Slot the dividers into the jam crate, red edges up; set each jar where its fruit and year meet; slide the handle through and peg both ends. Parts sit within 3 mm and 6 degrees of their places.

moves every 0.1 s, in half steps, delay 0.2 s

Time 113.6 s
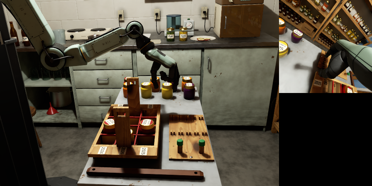C523 R525601513497599490595500470037t520518648i520595650m508553590r487549580e415563510

R514502601497524501500
R513506598499524502500
R511512590499522502500
R510518571497516501500
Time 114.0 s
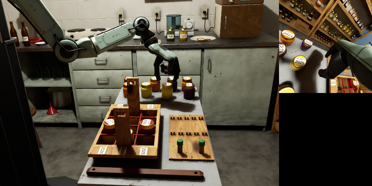C523 R528601533495599489589499454037t520518648i520595650m508553590r487549580e423558519

R507522551499512502500
R504520527
R502516510500502500500
R499510502
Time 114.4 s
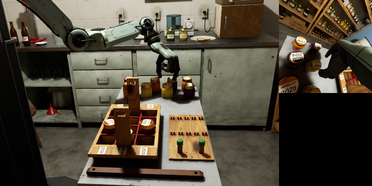C523 R530605549492599488582500442037t520518648i520595650m508553590r487549580e431551530

hold
R500500500
hold
hold
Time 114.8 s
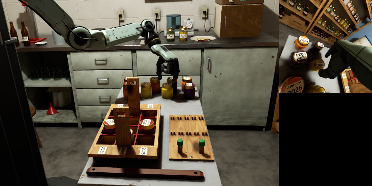C523 R530608551492599488581500441037t520518648i520595650m508553590r487549580e432550531

hold
R501510498
R502520501503500499500
R502530501
R500534500t500502500i500498500
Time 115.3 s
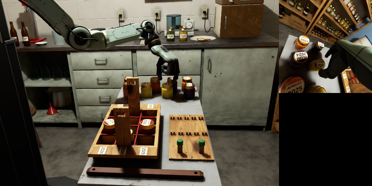C523 R530609551492599488581500441037t520518648i520595650m508553590r487549580e432550531

R500528500t500505500i500495500
R500516500
R500506500t500504500i500495500
R500502500t500503500i500496500
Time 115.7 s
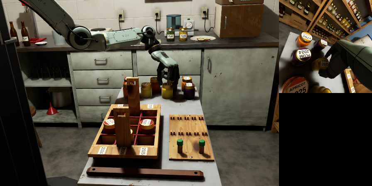C523 R531616551492599489581500441033t520521648i520592650m508553589r487549580e433549531

Ri500496500
Rt501513498i502486497m500500497r500500497
Rt502524495i503476494m500500496r500500496
Rt502528493i503473492
Rt502529493i503472493m500500496r500500497
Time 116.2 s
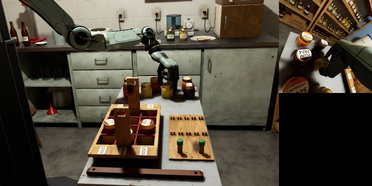C523 R531616551492599489581500441027t520524648i520587650m508553587r487549577e433549531

Rm500500496r500500497
Rm500500496r500500497
Rt502526494i504474493m500500496r500501497
R500498500t501521495i503478495m500500496r500501497
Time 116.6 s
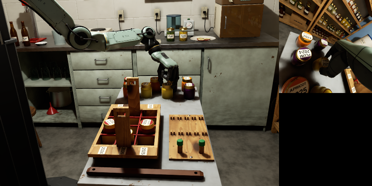C523 R531616551492599489581500442026t520525648i519587650m508553583r487549574e433549531

R500486500t501519496i503481496r500501497
R500470500t501517496i503483496m500500497r500501497
R500446500t501516497i503484497m500501497
R498430499500502500500t501515497i502484497r500501498
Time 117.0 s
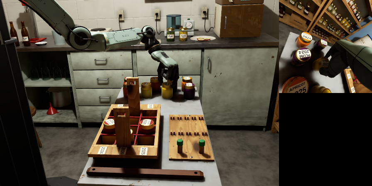C523 R531614551492599489581500442026t520525648i519587650m508553578r487550570e432550531

R498430495t501517497i502483497r500501499
R497444485499504502500i502483496
R495460454499504502500
R492472426500504500500
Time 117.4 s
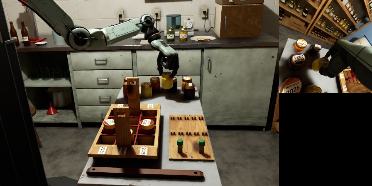C523 R530600550492599489580500441027t520525648i520587650m508554576r487551568e432550531

R489484406500506500500
R489492397500506500500
R489496394499506502500
R488498396497506501500t501519496i502483496
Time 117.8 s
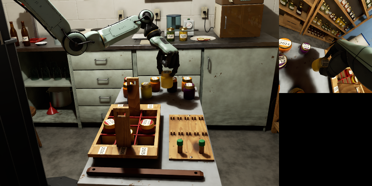C523 R529595533492599490578500437027t520524649i520587650m508554576r487551568e429554524

R489500397498506499500
R488500396500506500500
R489498394500506500500
R490498395498506499500
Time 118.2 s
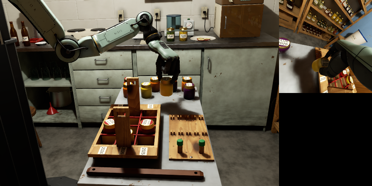C523 R526595507491599491575501434027t520524649i520587650m508554576r487551568e424559512

R489498397497506501500
R488500396497506501500
R488500396498506499500
R489498397
